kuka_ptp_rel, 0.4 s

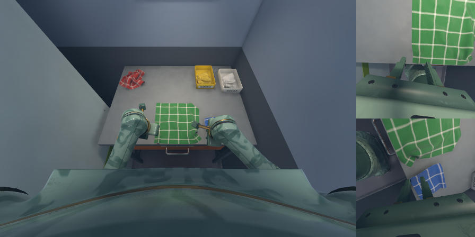R joints 5 23 -39 128 52 -127 6, 323 -149 923, 31 -1 -95, 95 -9 31, 25. L joints -2 5 -23 124 44 -127 59, 341 134 918, 27 -5 -96, -17 -99 0, 50. Torso joints 445. Base. Head 0 60. Camera 101 0 1465, 50 0 -87, 0 -100 0

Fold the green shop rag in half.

R: PTP_REL {A1 2.90, A2 -0.87, A3 1.17, A4 -4.82, A5 3.14, A6 2.08, A7 -2.55}
R: GRIP(28.9)
L: PTP_REL {A1 4.06, A2 3.33, A3 -0.90, A4 -4.16, A5 4.90, A6 2.66, A7 -8.65}
